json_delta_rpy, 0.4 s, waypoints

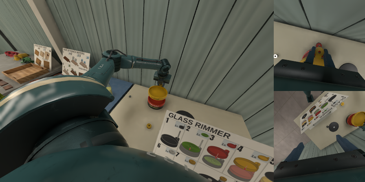R 478 -61 1342, 0 0 -100, 0 100 0, 110. L 595 375 978, 30 15 -94, 41 -91 -2, 27. Base. Head 50 41. Camera 84 64 1417, 49 57 -66, 76 -65 0

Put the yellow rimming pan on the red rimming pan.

{"right": {"position": {"x": 0.0, "y": 0.1, "z": 0.2}}, "left": {"position": {"x": 11.4, "y": 4.4, "z": -6.5}, "rotation": {"roll": 0.0, "pitch": 0.0, "yaw": 0.5}, "grip": 0.00}, "base": {"forward": -0.1, "left": 0.0, "turn_left": 0.0}}
